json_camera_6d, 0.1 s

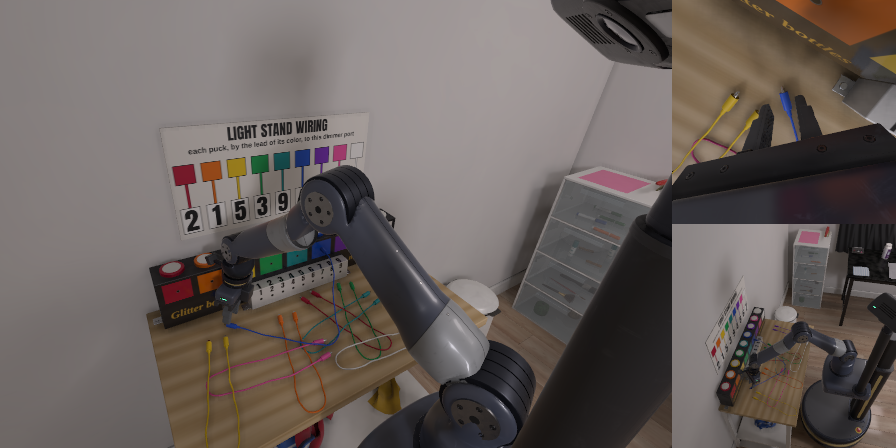R -277 237 906, -26 82 51, 23 -46 86, 30. Base. Camera 712, 5 -87 -49
{"arm": {"position": [-0.277, 0.237, 0.906], "rotation": [-0.939, -0.336, 0.070, 0.228, -0.460, 0.858], "gripper": 0.030}, "base": [0.000, 0.000, 0.000]}

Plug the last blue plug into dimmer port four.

{"arm": {"position": [-0.277, 0.252, 0.915], "rotation": [-0.938, -0.338, 0.078, 0.236, -0.459, 0.857], "gripper": 0.030}, "base": [0.000, 0.000, 0.000]}
